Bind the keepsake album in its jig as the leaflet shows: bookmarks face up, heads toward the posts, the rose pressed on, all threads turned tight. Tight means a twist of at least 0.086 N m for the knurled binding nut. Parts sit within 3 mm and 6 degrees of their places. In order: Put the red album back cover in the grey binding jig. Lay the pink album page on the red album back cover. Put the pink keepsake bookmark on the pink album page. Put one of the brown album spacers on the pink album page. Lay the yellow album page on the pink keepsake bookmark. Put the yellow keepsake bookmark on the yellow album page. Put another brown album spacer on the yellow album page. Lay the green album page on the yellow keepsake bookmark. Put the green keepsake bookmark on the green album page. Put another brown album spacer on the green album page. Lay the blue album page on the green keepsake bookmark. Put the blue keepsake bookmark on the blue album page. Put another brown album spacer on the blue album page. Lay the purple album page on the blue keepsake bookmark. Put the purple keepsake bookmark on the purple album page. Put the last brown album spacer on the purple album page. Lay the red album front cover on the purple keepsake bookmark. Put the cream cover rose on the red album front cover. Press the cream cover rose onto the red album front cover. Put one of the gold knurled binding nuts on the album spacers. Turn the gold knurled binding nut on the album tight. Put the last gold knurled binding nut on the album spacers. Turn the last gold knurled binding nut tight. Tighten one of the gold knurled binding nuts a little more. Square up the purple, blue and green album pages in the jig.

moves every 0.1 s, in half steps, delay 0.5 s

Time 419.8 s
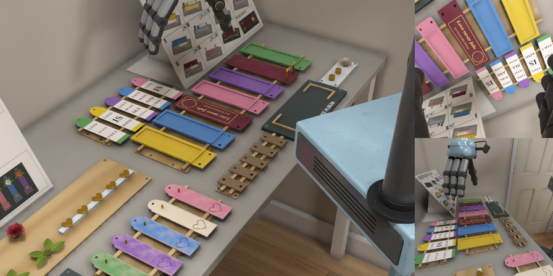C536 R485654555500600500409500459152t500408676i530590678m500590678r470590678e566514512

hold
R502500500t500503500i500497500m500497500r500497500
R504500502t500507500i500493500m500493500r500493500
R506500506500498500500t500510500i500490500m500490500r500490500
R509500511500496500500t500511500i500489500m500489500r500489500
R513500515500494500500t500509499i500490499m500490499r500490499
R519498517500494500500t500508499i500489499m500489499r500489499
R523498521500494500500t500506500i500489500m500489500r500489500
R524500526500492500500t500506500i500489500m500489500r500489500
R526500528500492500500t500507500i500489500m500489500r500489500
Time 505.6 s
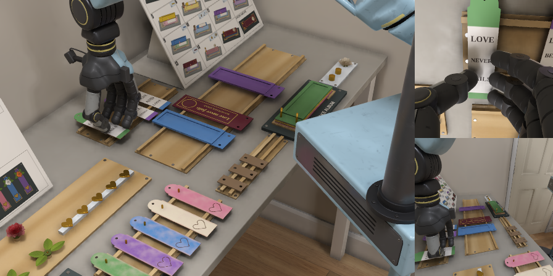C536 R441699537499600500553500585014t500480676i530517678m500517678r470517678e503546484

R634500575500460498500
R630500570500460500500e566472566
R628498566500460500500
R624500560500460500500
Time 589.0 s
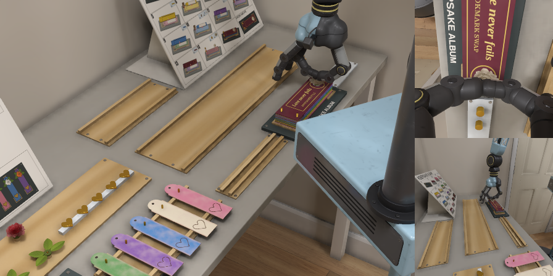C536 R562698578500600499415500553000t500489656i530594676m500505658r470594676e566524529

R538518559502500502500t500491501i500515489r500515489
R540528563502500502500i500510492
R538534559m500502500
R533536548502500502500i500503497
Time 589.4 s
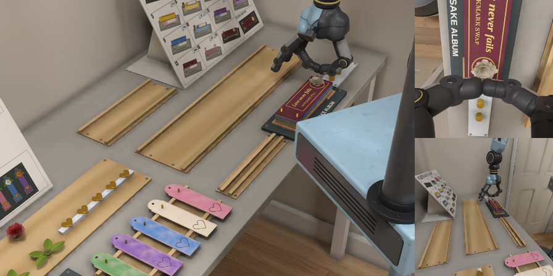C536 R564694580500600500415500553000t500487657i530605671m500507658r470606670e567522527

R520528531502500502500
R511518515
R502508504
R500504500
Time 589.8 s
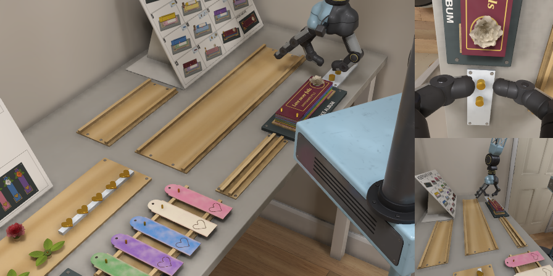C536 R573699593498600501416498554022t500477658i530623658m500522660r470624658e572528538

hold
hold
R500504500
R500510500t500502500m500498500
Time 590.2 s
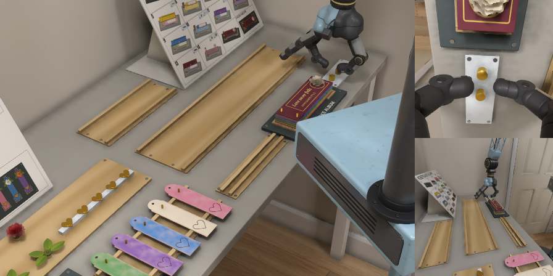C536 R575703598497600501416497554022t500476658i530624657m500522660r470624657e575532543

R502518502m500498499
R502520502500500502500t500504499i500496504m500494498r500496503
R500518500t500503500i500501500m500497500r500500499
R502514498t500504500m500496500r500501499
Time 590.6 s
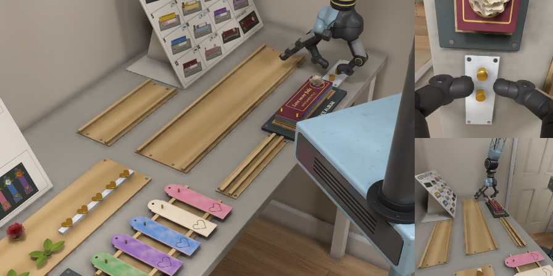C536 R575703598497600501416497554023t500476658i530624657m500522660r470624657e575532543

R500508500t500504500m500496501
Rt500504500m500496500
Rt500504500m500495500
Rt500499500m500499500
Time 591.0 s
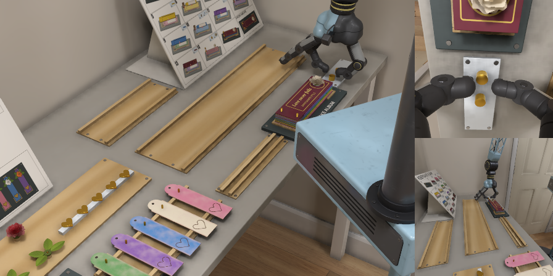C536 R576707598497600501416497554016t500479658i530623658m500518659r470622659e576535546

R500496498t500501498i500499500m500495497r500497503
R500490498i500498502r500493506
R500482500t500503498i500497503m500495497r500493506
R500480500t500504498i500498502m500495498
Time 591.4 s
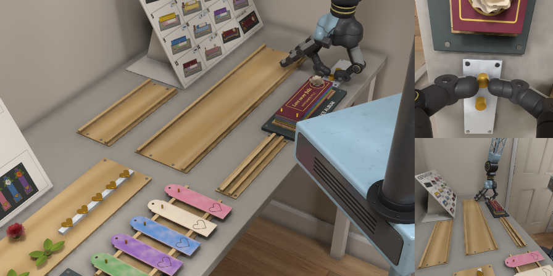C536 R576708598497600501416496554009t500482658i530623658m500515661r470625657e577535547

R500482500t500505498i500496503m500494497r500493505
R500486500i500494505m500494498r500492506
Rt500503499i500494505m500495498r500492506
Ri500496503r500492505
Ri500497502r500493505
